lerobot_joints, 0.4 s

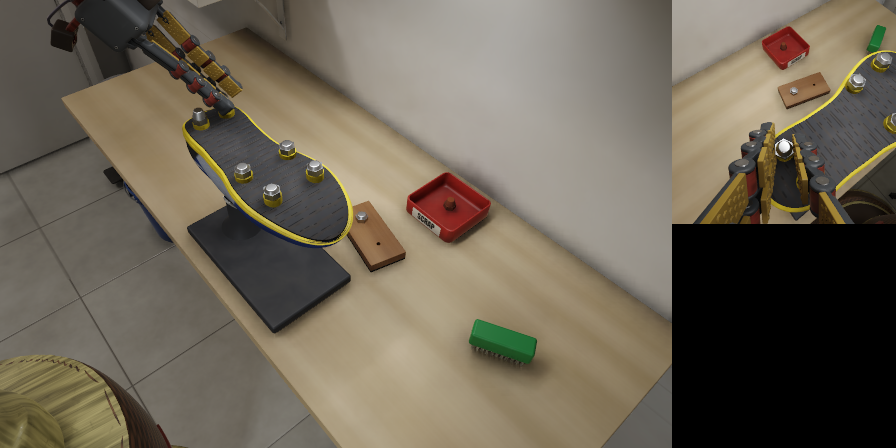R joints -39 -21 25 108 -39 62 86, 463 150 246, 50 -31 -81, -51 -86 2, 17. Torso joints 41. Camera 255 -394 632, 39 54 -75, 81 -59 -1
{"j1.pos": -38.7, "j2.pos": -21.2, "j3.pos": 24.5, "j4.pos": 107.7, "j5.pos": -39.1, "j6.pos": 61.8, "j7.pos": 86.1, "grip.pos": 13, "t1.pos": 40.7}

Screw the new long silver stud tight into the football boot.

{"j1.pos": -39.6, "j2.pos": -16.9, "j3.pos": 24.6, "j4.pos": 103.2, "j5.pos": -38.6, "j6.pos": 69.1, "j7.pos": 97.3, "grip.pos": 20, "t1.pos": 40.8}
